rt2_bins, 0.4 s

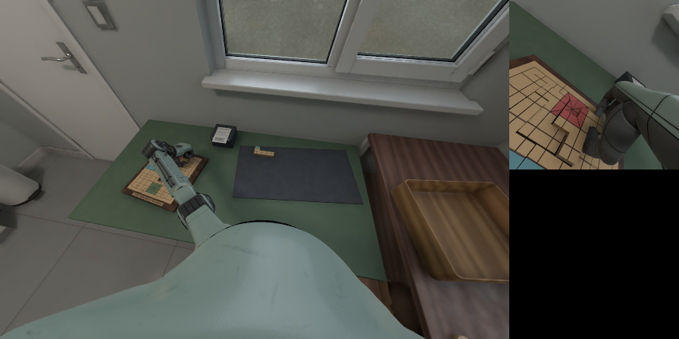R 633 462 27, 1 -3 -100, 98 -20 1, 11, tips 23 34 129, 24 76 131, 8 54 76, -13 52 67. Base. Camera 102 10 780, 57 7 -82, 13 -99 0

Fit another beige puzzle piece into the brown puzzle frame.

0 128 128 128 128 128 128 227 128 118 131 126 139 133 128 128 128 128 128 128 128 128 128
